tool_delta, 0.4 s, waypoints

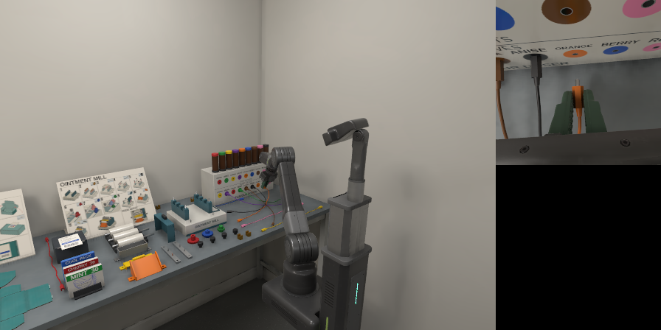R 101 662 1868, -29 89 36, 78 0 62, 12. Base. Camera 732, 0 27 96, 100 1 0

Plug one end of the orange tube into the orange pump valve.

R513501506500499500488 B500500500
